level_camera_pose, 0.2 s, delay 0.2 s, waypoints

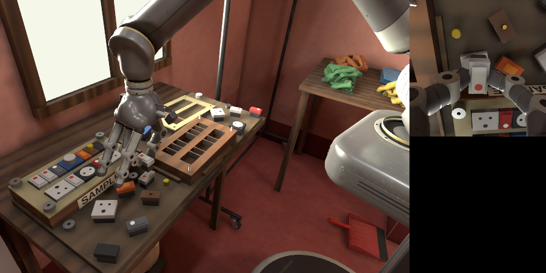R -124 447 551, 2 100 -6, -59 -4 -80, 18, tips 0 -21 175, 30 106 171, 0 21 177, -30 106 171. Camera 566, 4 57 82, 100 -7 0
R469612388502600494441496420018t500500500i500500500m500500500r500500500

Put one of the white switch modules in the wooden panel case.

R476612402504600493444496417004t500517493i500498502m500473488r500498502
